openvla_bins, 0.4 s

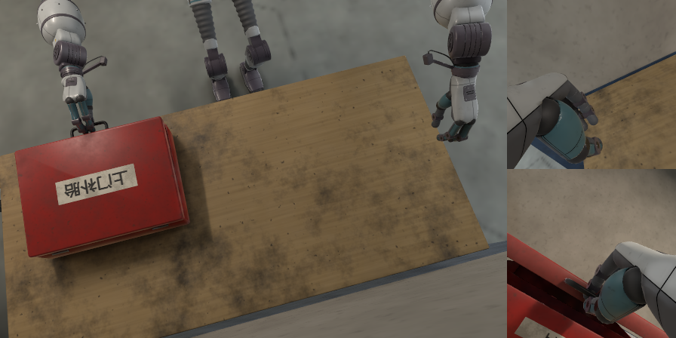R -517 -131 1195, 20 92 34, 12 32 -94, 0, tips 22 52 152, 29 67 153, 6 65 153. L 540 -116 1091, -6 46 89, -29 -86 42, 22, tips 22 -37 153, 30 -80 154, 6 -79 154. Base. Camera 2020, -4 -29 -96

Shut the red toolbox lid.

129 129 131 128 128 128 0 128 128 128 128 128 128 128 128 128 128 128 128 128 128 128 47 128 128 128 128 128 128 128 128 128 128 128 128
